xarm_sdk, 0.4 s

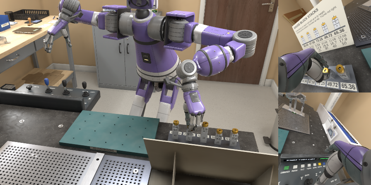R 351 -332 272, 0 0 -100, 95 -30 0, 96, tips 15 -12 123, 21 106 124, 4 106 125, -13 107 122. L 423 403 91, 0 -1 -100, -69 -72 1, 13, tips 15 -32 124, 24 -59 125, 6 -60 125, -10 -40 60. Camera 1225 640 695, -76 -44 -48, -50 87 -1
right.set_servo_cartesian([350.5, -332.4, 272.4, 179.8, 0.0, 72.7])
right.set_gripper_position(850)
right.move_thumb(15.0, -12.0, 123.1)
right.move_index(21.1, 105.6, 124.2)
right.move_middle(4.0, 106.3, 125.3)
right.move_ring(-12.5, 106.7, 121.6)
left.set_servo_cartesian([423.3, 402.8, 91.3, 179.4, -0.3, -43.7])
left.set_gripper_position(113)
left.move_thumb(15.0, -31.9, 123.9)
left.move_index(24.0, -59.4, 125.4)
left.move_middle(5.7, -60.1, 124.8)
left.move_ring(-10.0, -40.2, 59.8)

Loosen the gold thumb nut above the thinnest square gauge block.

right.set_servo_cartesian([350.4, -332.5, 272.3, 179.8, -0.1, 72.7])
left.set_servo_cartesian([423.5, 403.1, 92.6, 180.0, 0.1, -27.5])
left.set_gripper_position(1)
left.move_thumb(17.5, -49.1, 118.3)
left.move_index(21.9, -49.2, 121.8)
left.move_middle(5.6, -52.5, 121.7)
left.move_ring(-10.1, -41.5, 57.2)
